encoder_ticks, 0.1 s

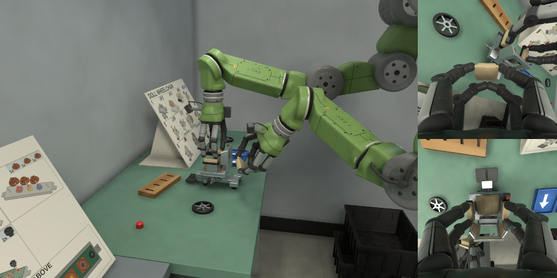R joints -11 7 60 38 132 132 -130, 568 -101 915, 0 0 -100, 4 -100 0, 61, tips 19 -39 147, 18 38 147, -18 38 147, -18 -38 147. L joints -45 -22 34 100 6 -91 -165, 456 -56 898, 64 -16 -76, 39 -78 49, 38, tips 18 25 146, 18 -29 146, -18 -5 140, -18 5 140. Torso joints 736. Base. Camera 254 813 1245, 32 -90 -29, -94 -34 -1
1920,2133,2730,2475,3545,3552,574,61,19,-39,147,18,38,147,-18,38,147,-18,-38,147,1537,1796,2434,3186,2121,1017,171,38,18,25,146,18,-29,146,-18,-5,140,-18,5,140,736,0,0,2048

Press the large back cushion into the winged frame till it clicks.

1920,2135,2727,2473,3545,3551,575,61,19,-39,147,18,39,147,-18,39,147,-18,-39,147,1433,1824,2388,3152,1905,1074,128,23,18,-4,134,18,13,127,-18,14,129,-18,-14,129,736,0,0,2048
